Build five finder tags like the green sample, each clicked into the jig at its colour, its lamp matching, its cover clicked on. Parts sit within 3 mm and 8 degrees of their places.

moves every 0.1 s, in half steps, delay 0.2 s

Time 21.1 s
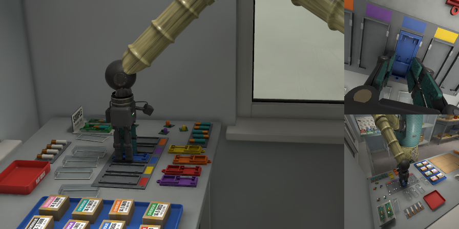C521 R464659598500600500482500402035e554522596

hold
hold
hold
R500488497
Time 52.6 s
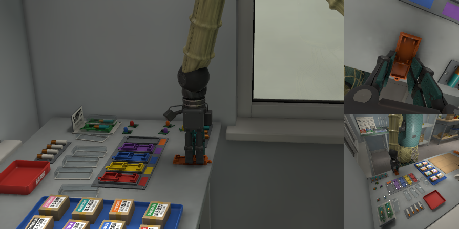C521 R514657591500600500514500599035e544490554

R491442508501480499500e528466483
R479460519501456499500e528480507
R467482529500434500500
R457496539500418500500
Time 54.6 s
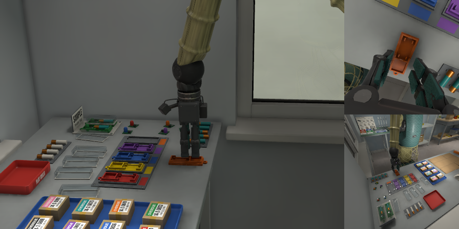C521 R511655590500600500514500599045e544488550

R500500500500500500500
hold
R500502500
R500506500
R500512500
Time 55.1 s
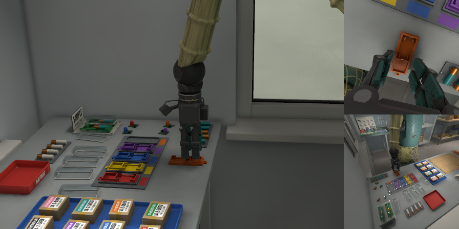C521 R511655590500600500515500599045e544488550

R500516500
R500516500
R499512499
R499508499
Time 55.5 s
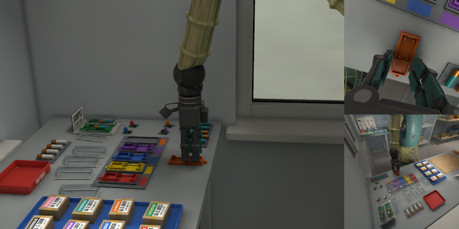C521 R511658590501600500515500599045e542491552

R500504500
R500500500500500500477
hold
hold
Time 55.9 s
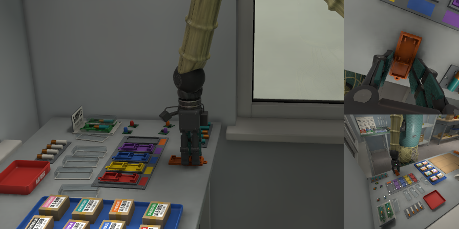C521 R511660590500600500515500599045e542491552

hold
R500496500
R500478500
R499460501500498500500
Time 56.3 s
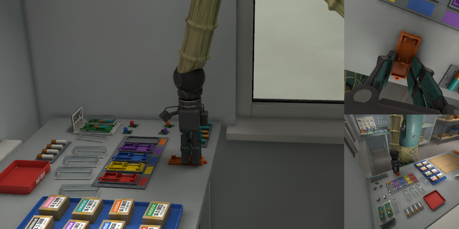C521 R511659590500600500515500599035e542491552

R496444504500490500500
R488446511500474500500
R477468523500448500500e527488521
R467490532500428500500e524506548
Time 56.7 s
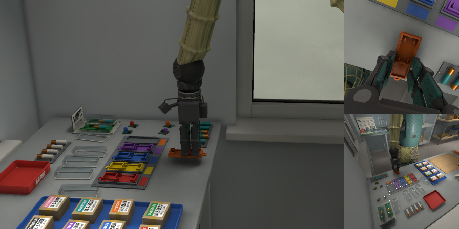C521 R510650591500600500509500600035e547485549

R458498540500414500500e525516561
R457498541500408500500e524522567
R457498541500406500500e528526571
R457500541501406501500e530528573
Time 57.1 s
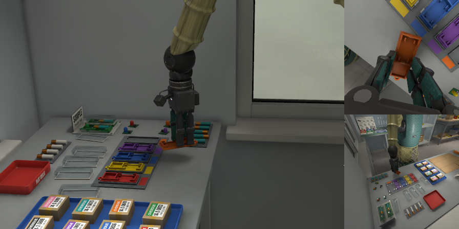C521 R501647599501600500446500584035e552487561

R457500541501406501500
R457498541501406501500
R457498541500406500500
R457500541500406500500e532550576
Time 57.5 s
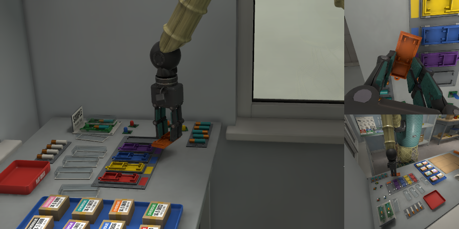C521 R493648607500600500406500535035e558495576

R455500543499406501500
R457500541500406503500
R455498540501406501500
R455498540501404501500
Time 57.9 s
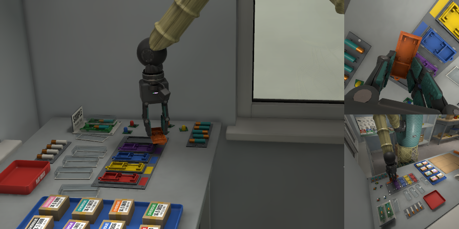C521 R483648617500600500407500464035e565506592

R457502541500406500500e514566552
R462512539500414500500
R468528531500430503500
R476536518501450501500
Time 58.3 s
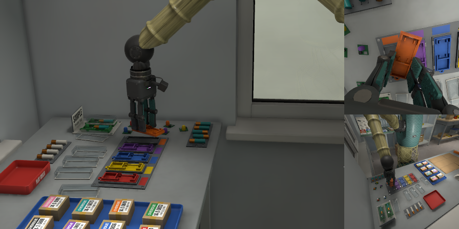C521 R474648626501600500453500412035e566520603

R488532508501476501500
R496522501501492501500
R501510499
hold
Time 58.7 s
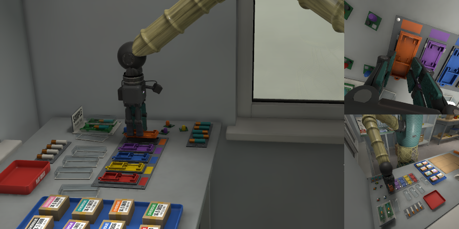C521 R469655630500600500482500402035e564528605

R500498497
hold
hold
hold
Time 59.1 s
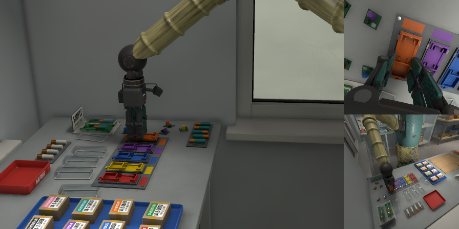C521 R470656630500600500482500402035e564528605

R500502500
R499506499
R499510499
R500510497
R501510499
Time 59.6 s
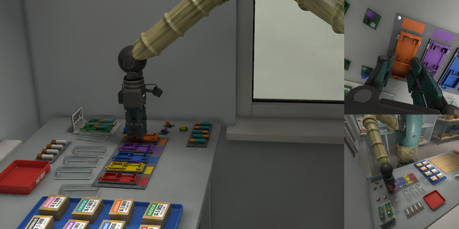C521 R469657630500600500482500402035e563529605

R500508500
R500510500
R500514500
R500520500
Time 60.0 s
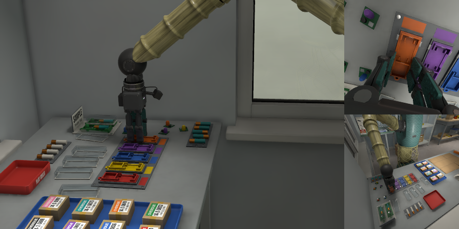C521 R469659630500600500482500402035e563530605

R500524500
R501528499
R500530500
R499502501
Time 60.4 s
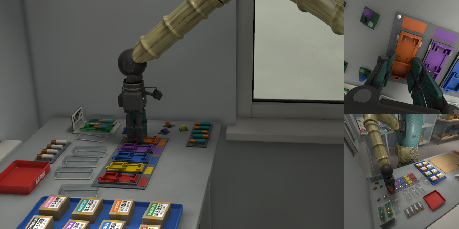C521 R470659630500600500482500402036e562530605

R499502499
R499502499
hold
hold
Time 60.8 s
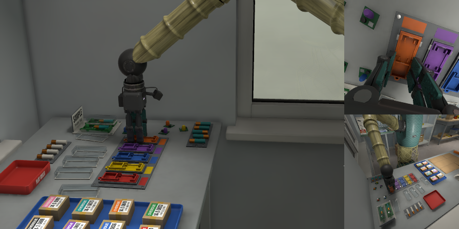C521 R470659630500600500482500402035e562529604

hold
R500500500500500500500
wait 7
R500500500500500500510
hold
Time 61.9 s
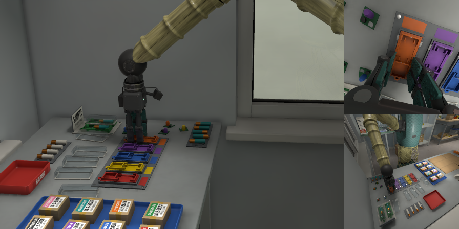C521 R470659630500600500482500402035e562529605

hold
R500498497
R500496497
R501484499
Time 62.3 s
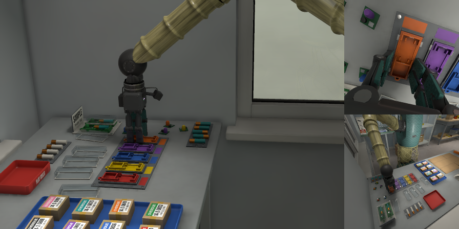C521 R470659630500600500482500402046e562529605

R501470501500500500478
R507464517
R519468539
R536482570
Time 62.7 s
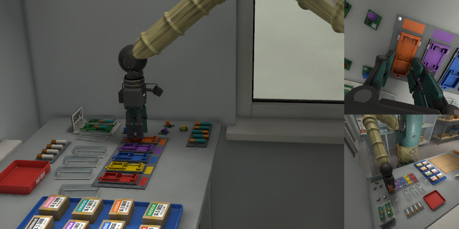C521 R470654632500600501482500402024e565526605

R548492596e549524537
R553504608
R552516604
R541516582
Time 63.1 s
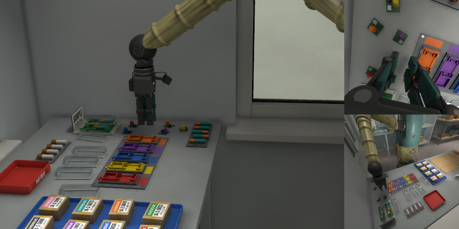C521 R480652651500600500482500402024e574530611

R527512554
R513506526500500500500
hold
hold
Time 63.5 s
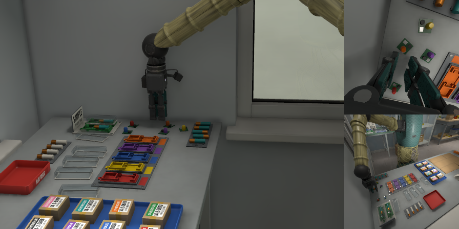C521 R486655664500600499482499402024e577536615

hold
hold
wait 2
R500496497
hold
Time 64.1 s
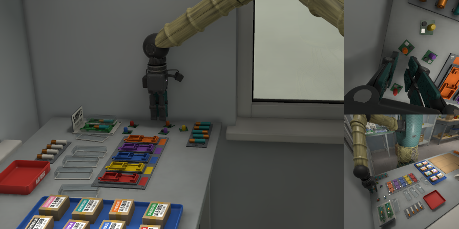C521 R486655664500600500482500402024e577536615

R499498499
hold
hold
R504504499
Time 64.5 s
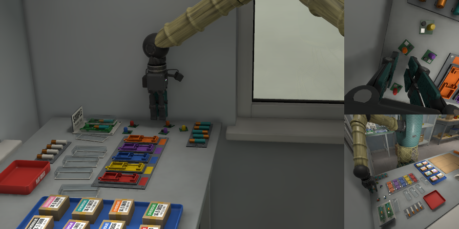C521 R486655664500600500482500402024e577536615

R509510498
R509514498
R507516499
R504514499
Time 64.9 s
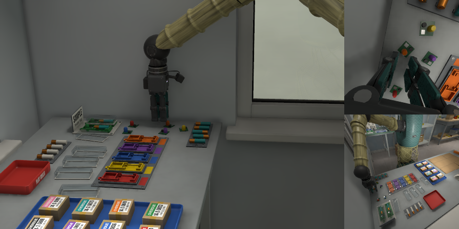C521 R487657664500600500482500402024e578536615

R501510499
R499504499
R499500499501500499476
hold
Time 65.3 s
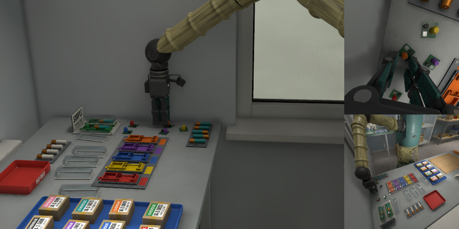C521 R488660664500600500482500402024e577538616

hold
hold
R501494499
R500480497e514494504
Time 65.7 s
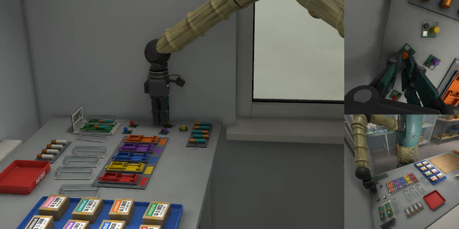C521 R488660664501600500482500402012e577537615

R499462496e515486502
R494448490500496500500e512474495
R482446476500492500500
R460464450500482500500
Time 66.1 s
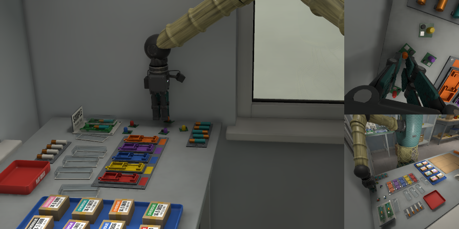C521 R487653663500600500483500401012e579534615

R441486424500472500500
R426498408500468500500
R422500403500466500500e446500473
R427508407500466500500
